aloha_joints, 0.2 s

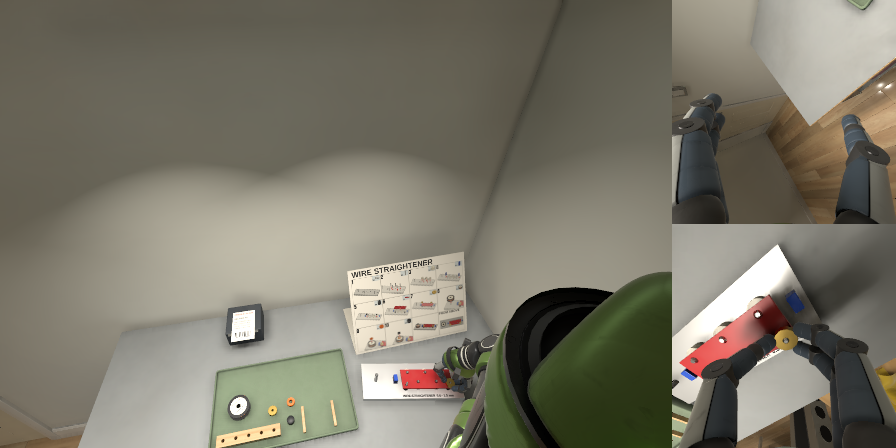R joints 67 8 69 40 -85 76, 305 -567 859, -1 0 -100, -86 -51 0, 18, tips 0 -17 145, 12 18 147, -12 17 147. L joints 10 -25 138 0 -105 0, 401 276 1104, 73 13 -67, -66 -12 -74, 126, tips 0 75 145, 12 -74 147, -12 -74 147. Torso joints 821. Base. Camera 105 -45 1838, 67 -39 -63, -51 -86 0
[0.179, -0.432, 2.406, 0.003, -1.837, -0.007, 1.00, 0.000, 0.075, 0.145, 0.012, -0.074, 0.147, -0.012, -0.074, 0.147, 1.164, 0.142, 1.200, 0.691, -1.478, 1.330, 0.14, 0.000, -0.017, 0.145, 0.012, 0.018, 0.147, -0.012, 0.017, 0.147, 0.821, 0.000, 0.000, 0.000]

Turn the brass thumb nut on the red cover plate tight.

[0.178, -0.432, 2.405, 0.003, -1.837, -0.006, 1.00, 0.000, 0.075, 0.145, 0.012, -0.074, 0.147, -0.012, -0.074, 0.147, 1.167, 0.101, 1.256, 0.716, -1.364, 1.479, 0.03, 0.000, -0.016, 0.144, 0.012, 0.017, 0.146, -0.012, 0.016, 0.146, 0.821, 0.000, 0.000, 0.000]
